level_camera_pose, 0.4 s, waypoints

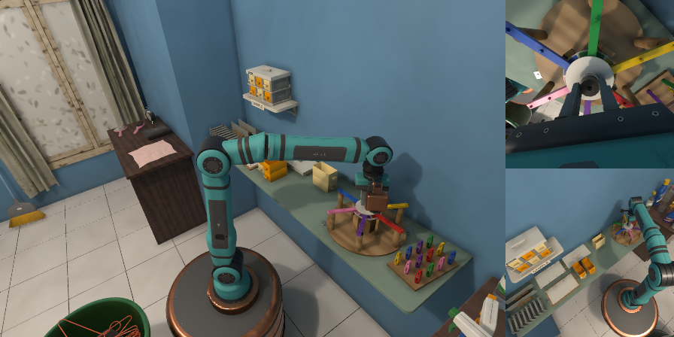R 361 735 818, 0 100 0, 98 0 -20, 31. Base. Camera 1718, -6 55 84, 99 11 0
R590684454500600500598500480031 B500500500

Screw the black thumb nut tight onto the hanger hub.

R591684455500600500566500425000
